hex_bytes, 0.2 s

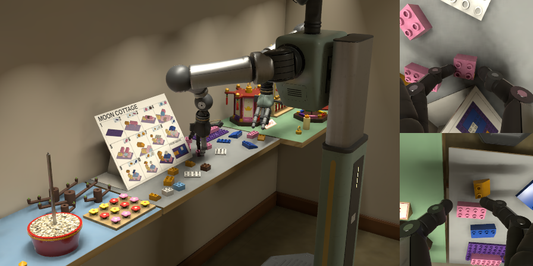R 312 747 2371, 0 100 1, -42 1 -91, 38, tips 0 -29 145, 23 102 129, 0 27 147, -23 102 129. L 5 793 2133, -5 98 20, 26 21 -94, 32, tips 0 26 145, 23 -100 131, 0 -24 146, -23 -96 135. Base. Camera 1603, 0 32 95, 100 0 0

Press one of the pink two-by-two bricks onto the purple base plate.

800800800800800800E1A8008827CD8007CF8318007177A78007C782F7FB7F880E800800800E028007A280080080080080085D800800800800800800800
